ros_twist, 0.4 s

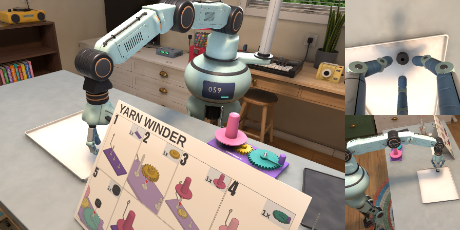R 593 -373 60, 0 0 -100, 32 -95 0, 43, tips 0 -30 146, 25 15 146, -26 15 146. Base. Camera 1210 -110 515, -88 -8 -47, -11 99 4

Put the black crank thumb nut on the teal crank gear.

twist: {linear: {x: -0.003, y: 0.001, z: -0.070}, angular: {x: 0.00, y: 0.00, z: 0.00}}
gripper: {position: 0.043}
thumb: {thumb_x: 0.000, thumb_y: 0.000, thumb_z: 0.000}
index: {index_x: 0.000, index_y: 0.000, index_z: 0.000}
middle: {middle_x: 0.000, middle_y: 0.000, middle_z: 0.000}
cmd_vel: {linear: {x: 0.000, y: 0.000}, angular: {z: 0.000}}
